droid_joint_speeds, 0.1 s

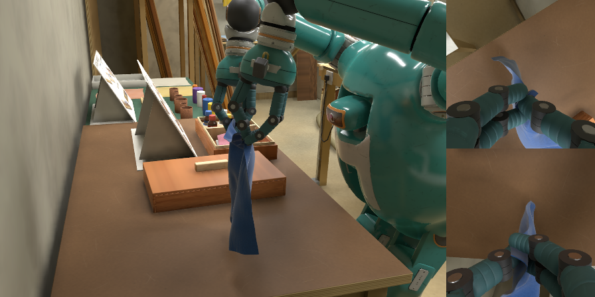R joints 127 25 -83 73 110 -74 -108, 487 148 232, 14 24 -96, -99 -3 -16, 0, tips 0 -5 145, 12 -2 145, -12 4 148. L joints 109 87 -68 102 -79 95 10, 494 328 276, 23 1 -97, 83 -52 19, 0, tips 0 6 145, 12 -2 147, -12 0 145. Torso joints 455. Base. Camera 675 993 502, -18 -92 -34, -98 19 0

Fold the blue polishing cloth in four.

[0.12, -0.18, -0.08, -0.30, 0.01, -0.26, -0.05, 1.00, 0.000, 0.000, 0.000, 0.000, 0.000, 0.000, 0.000, 0.000, 0.000, 0.15, 0.04, -0.32, 0.07, 0.04, -0.17, 0.69, 1.00, 0.000, 0.000, 0.000, 0.000, 0.000, 0.000, 0.000, 0.000, 0.000, 0.006, 0.000, 0.000, 0.00]
